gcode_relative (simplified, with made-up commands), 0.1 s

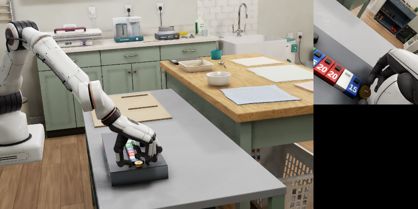R 521 -498 55, -1 0 -100, 100 -2 -1, 23, tips 23 36 154, 24 97 157, 9 63 101, -14 57 87, -31 56 81. Base. Camera 334 -1684 605, 20 94 -27, 97 -23 -5

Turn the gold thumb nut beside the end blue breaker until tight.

G91 G1 X0.0 Y0.0 Z0.0 A0.0 B0.0 C0.0 S22.0
M100 (little) 0.6 0.2 2.0
